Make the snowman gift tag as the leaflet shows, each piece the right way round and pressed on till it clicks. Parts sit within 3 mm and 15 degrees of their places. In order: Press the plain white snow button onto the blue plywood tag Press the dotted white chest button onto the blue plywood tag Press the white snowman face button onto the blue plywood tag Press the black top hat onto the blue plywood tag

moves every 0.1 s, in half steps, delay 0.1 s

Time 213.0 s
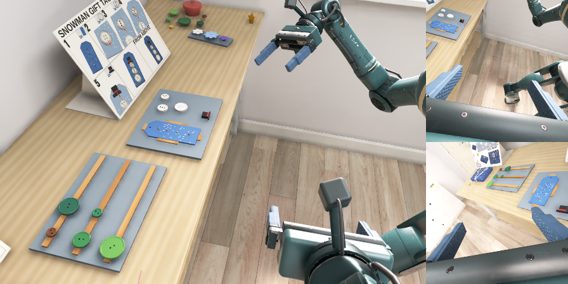C544 R542620447431539439449534579110e632647456 L541607322516555582598500481110e585615240

hold
B503501495
B512503483
B523506467
B534509453
B542511442
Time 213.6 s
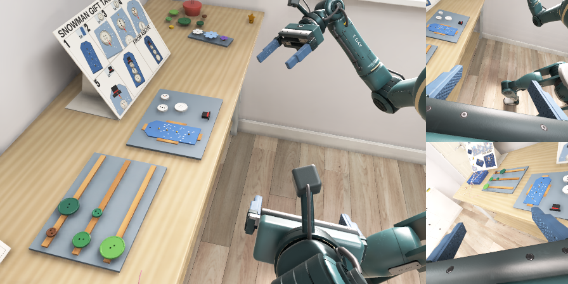C544 R544620452426539445457534583110e634647453 L531607328523556580596500472110e567615243

B547511435
B548511433
B546511435
B541510441
B534508452
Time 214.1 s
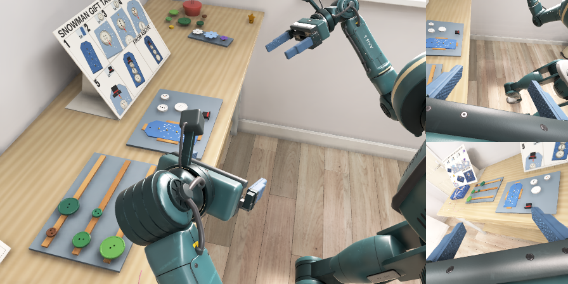C544 R549620466415539465478534591110e637647445 L507607348542555572586500449110e521615258

B524506466
B512504482
hold
hold
hold
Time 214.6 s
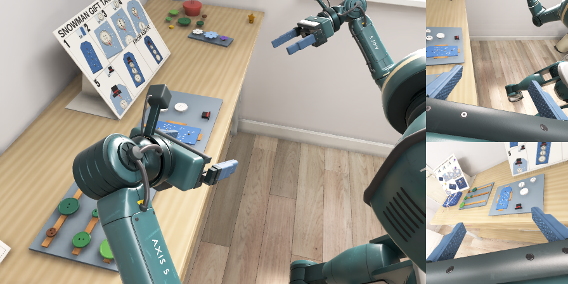C544 R551620469413539471484534593110e637647443 L501607355547556569583500444110e509615263

hold
hold
hold
R477508500503504497460
R453518501507508496460
R438526503508512494460
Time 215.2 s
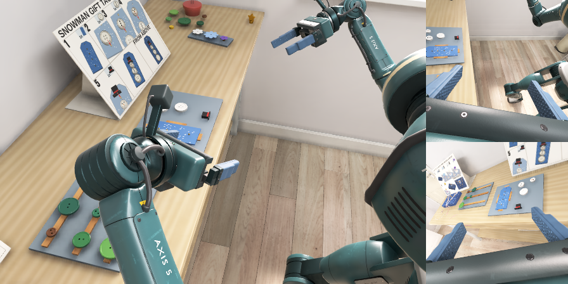C544 R548621470413541473487533593101e636646444 L501607355547556569583500444110e509615263

R429530503510514493460
R418534503511516492463
R411538501511518492500
R408540501513520490500
R409542503514520492500
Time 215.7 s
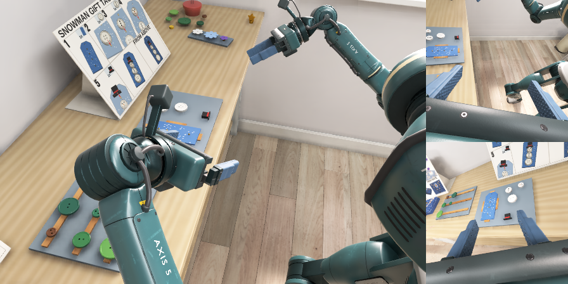C544 R526630470414550490502524597056e631641450 L501607355547556569583500444110e509615263

R409542503513518493500
R409544503511518492500e442480527
R411546504513518490500e428494515
R414548504514518492500e418510503
R415552503513518493500
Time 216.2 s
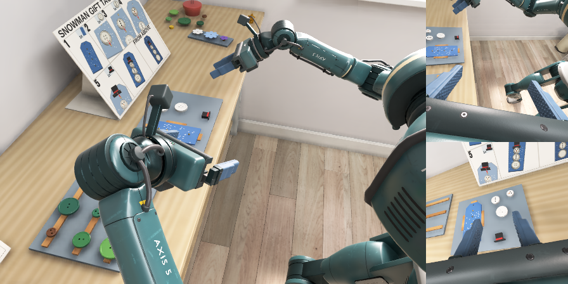C544 R501642471419557510520512597051e614638456 L501607355547556569583500444110e509615263

R418552503510516493500
R428552501510514493500
R442550501508512494500
R460548500506508497500
R476542499504504499500
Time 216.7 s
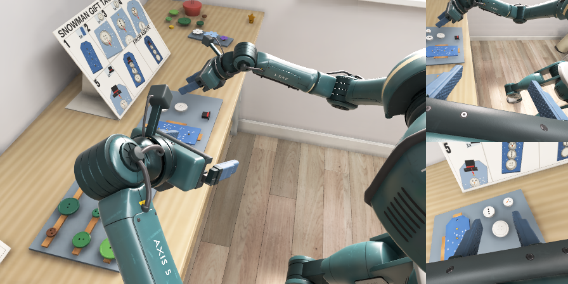C544 R482656472425560526533502594051e595645449 L501607355547556569583500444110e509615263

R489526500
hold
hold
hold
R499520499
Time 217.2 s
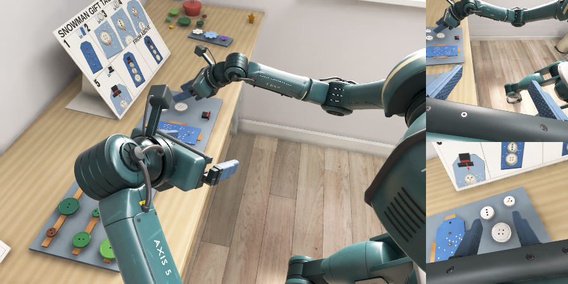C544 R480661472425560527534500594051e594646448 L501607355547556569583500444110e509615263

R499540499
R499544499
R500538500
R500530500
R500522500
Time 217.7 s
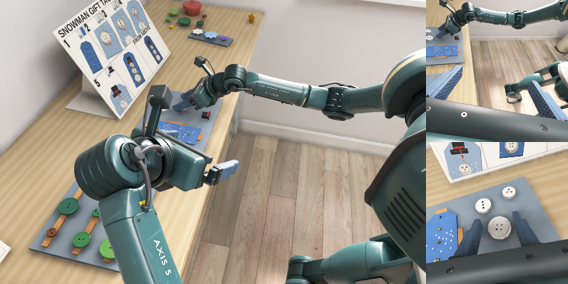C544 R479671472425560527534500594051e594649445 L501607355547556569583500444110e509615263

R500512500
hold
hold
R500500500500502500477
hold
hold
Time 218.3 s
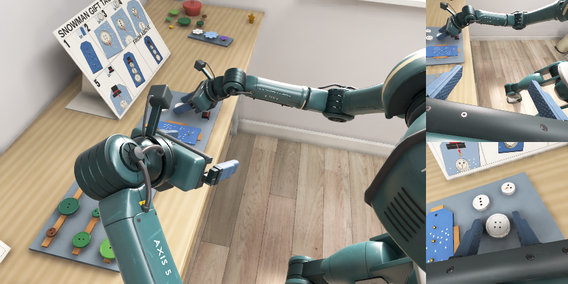C544 R479672472425560528535500594042e594649445 L501607355547556569583500444110e509615263

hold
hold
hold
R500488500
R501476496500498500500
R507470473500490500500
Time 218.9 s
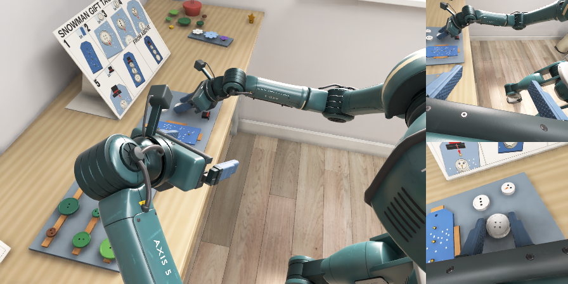C544 R479671472425560528535500594038e594649445 L501607355547556569583500444110e509615263

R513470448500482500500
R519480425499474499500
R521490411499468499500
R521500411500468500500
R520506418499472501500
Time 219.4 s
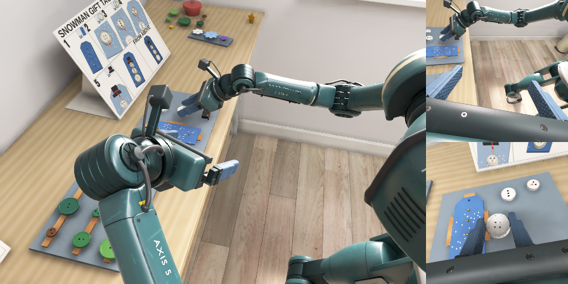C544 R484665454421561511514500599038e602647448 L501607355547555569583500444110e509615263

R516512434499476501500
R513516451500482500500
R507510473499490499500
R503504492
hold
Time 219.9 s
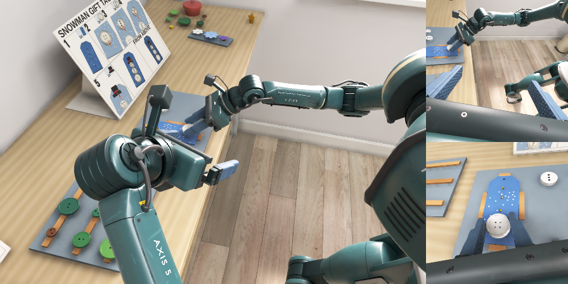C544 R487668440421561498498500600038e605648448 L501607355547555569583500444110e509615263

hold
R497502500500502500500
R496504499501504501500
R499512499
R500518500
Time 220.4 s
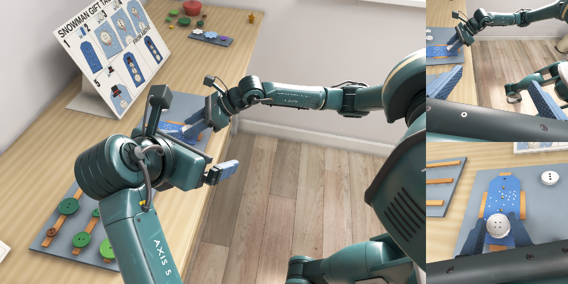C544 R487669440420560499499500600038e605649447 L501607355547556569583500444110e509615263

R500520500
R500518500
R500506500
R500498500
R500496500
